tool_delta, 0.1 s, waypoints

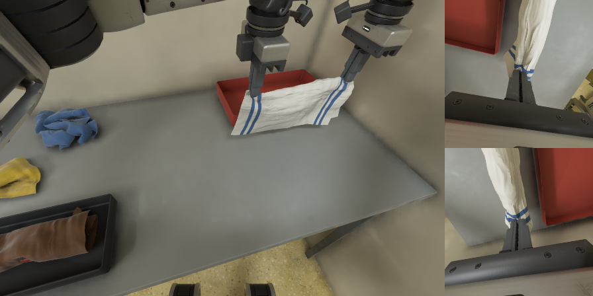R 308 233 441, -2 100 6, -25 -7 96, 2. L 71 232 378, -2 100 6, 26 7 -96, 2. Base. Head 0 49. Camera 417, 0 75 66, 100 0 0

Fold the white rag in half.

R507519499498500500498 L493481499502500500499 B500500500 E500501
